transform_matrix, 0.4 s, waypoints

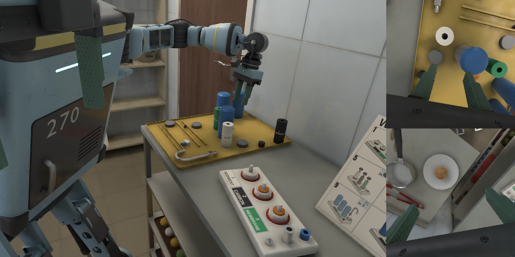R 320 -291 431, 0 0 -100, 0 100 0, 110. L 393 522 181, -14 -13 -98, -67 74 0, 44. Base. Camera 500 -466 536, -25 86 -44, 95 30 4
right matrix: -1.000 0.001 0.000 0.320 0.001 1.000 0.002 -0.291 0.000 0.002 -1.000 0.431; gripper: 0.110
left matrix: -0.725 -0.673 -0.144 0.393 -0.660 0.740 -0.131 0.522 0.194 0.000 -0.981 0.181; gripper: 0.044
base: 0.000 0.000 0.000

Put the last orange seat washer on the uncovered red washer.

right matrix: -1.000 0.001 0.000 0.320 0.001 1.000 0.001 -0.290 0.000 0.001 -1.000 0.431
left matrix: -0.708 -0.679 -0.194 0.363 -0.656 0.734 -0.174 0.603 0.261 0.004 -0.965 0.137
